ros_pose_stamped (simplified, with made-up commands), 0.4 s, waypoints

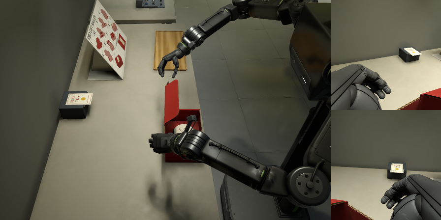R 577 -174 228, 10 64 -76, 99 -16 0, 34, tips 12 16 104, 18 63 105, 4 63 105, -10 63 102, -23 65 92. L 593 166 226, -3 -67 -74, -100 1 4, 33, tips 13 -16 105, 17 -62 105, 3 -62 105, -10 -63 102, -23 -65 92. Base. Camera 590 774 991, 0 -70 -72, -100 0 1
right_pose: {position: {x: 0.5770, y: -0.1744, z: 0.2277}, orientation: {x: -0.715, y: -0.608, z: -0.263, w: 0.223}}
right_gripper: {position: 0.0343}
right_thumb: {thumb_x: 0.0122, thumb_y: 0.0158, thumb_z: 0.1042}
right_index: {index_x: 0.0176, index_y: 0.0625, index_z: 0.1052}
right_middle: {middle_x: 0.0036, middle_y: 0.0630, middle_z: 0.1053}
right_ring: {ring_x: -0.0104, ring_y: 0.0634, ring_z: 0.1022}
right_little: {little_x: -0.0227, little_y: 0.0645, little_z: 0.0919}
left_pose: {position: {x: 0.5926, y: 0.1663, z: 0.2263}, orientation: {x: 0.661, y: -0.659, z: 0.240, w: 0.267}}
left_gripper: {position: 0.0335}
left_thumb: {thumb_x: 0.0126, thumb_y: -0.0162, thumb_z: 0.1047}
left_index: {index_x: 0.0175, index_y: -0.0622, index_z: 0.1051}
left_middle: {middle_x: 0.0034, middle_y: -0.0624, middle_z: 0.1049}
left_ring: {ring_x: -0.0104, ring_y: -0.0635, ring_z: 0.1021}
left_little: {little_x: -0.0229, little_y: -0.0646, little_z: 0.0919}
base: {forward: 0.0000, left: 0.0000, turn_left: 0.000}

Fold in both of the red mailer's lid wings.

right_pose: {position: {x: 0.5803, y: -0.1683, z: 0.2256}, orientation: {x: -0.716, y: -0.600, z: -0.257, w: 0.247}}
right_gripper: {position: 0.0344}
right_thumb: {thumb_x: 0.0125, thumb_y: 0.0163, thumb_z: 0.1042}
right_index: {index_x: 0.0176, index_y: 0.0624, index_z: 0.1056}
right_middle: {middle_x: 0.0035, middle_y: 0.0622, middle_z: 0.1050}
right_ring: {ring_x: -0.0104, ring_y: 0.0635, ring_z: 0.1022}
right_little: {little_x: -0.0228, little_y: 0.0651, little_z: 0.0919}
left_pose: {position: {x: 0.5927, y: 0.1664, z: 0.2262}, orientation: {x: 0.662, y: -0.660, z: 0.242, w: 0.258}}
left_gripper: {position: 0.0334}
left_thumb: {thumb_x: 0.0121, thumb_y: -0.0156, thumb_z: 0.1044}
left_index: {index_x: 0.0174, index_y: -0.0626, index_z: 0.1050}
left_middle: {middle_x: 0.0034, middle_y: -0.0613, middle_z: 0.1047}
left_ring: {ring_x: -0.0104, ring_y: -0.0637, ring_z: 0.1020}
left_little: {little_x: -0.0230, little_y: -0.0645, little_z: 0.0919}
base: {forward: 0.0001, left: -0.0003, turn_left: 0.000}
